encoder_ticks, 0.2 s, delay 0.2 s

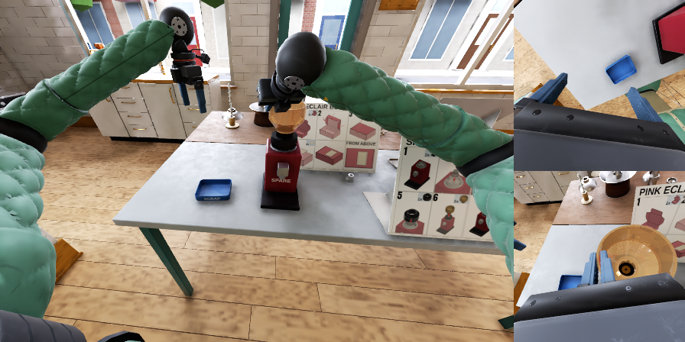R joints 90 24 -65 124 -127 93 66, 671 98 325, 72 34 -61, 42 -91 -1, 7. L joints 95 59 -66 106 101 -115 -164, 700 372 305, 0 0 -100, -56 -83 0, 110. Torso joints 506. Camera 147 23 480, 78 18 -60, 22 -98 0
3070,2326,1313,3463,606,3102,2802,7,3129,2721,1292,3258,3194,735,185,110,506

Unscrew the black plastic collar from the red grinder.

3074,2324,1315,3461,610,3105,2802,0,3129,2721,1292,3258,3194,735,185,110,506
